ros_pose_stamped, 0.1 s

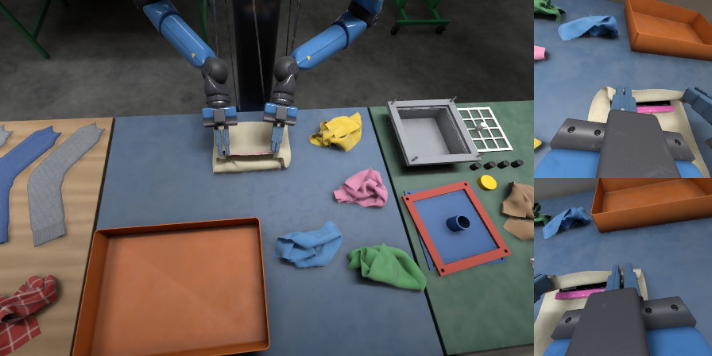R 392 -83 77, 86 12 -50, 15 -99 2, 10. L 375 69 76, 86 -11 -50, -9 -99 6, 2. Base. Camera 738 10 704, -39 5 -92, 0 100 6
right_pose: {position: {x: 0.3923, y: -0.0833, z: 0.0769}, orientation: {x: -0.863, y: -0.071, z: -0.500, w: 0.027}}
right_gripper: {position: 0.0097}
left_pose: {position: {x: 0.3753, y: 0.0686, z: 0.0765}, orientation: {x: 0.867, y: -0.025, z: 0.496, w: 0.050}}
left_gripper: {position: 0.0020}
base: {forward: 0.0000, left: 0.0000, turn_left: 0.000}

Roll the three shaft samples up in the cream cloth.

right_pose: {position: {x: 0.3876, y: -0.0846, z: 0.0757}, orientation: {x: -0.863, y: -0.071, z: -0.500, w: 0.026}}
right_gripper: {position: 0.0054}
left_pose: {position: {x: 0.3709, y: 0.0682, z: 0.0753}, orientation: {x: 0.867, y: -0.026, z: 0.495, w: 0.049}}
left_gripper: {position: 0.0001}
base: {forward: 0.0002, left: 0.0000, turn_left: 0.000}
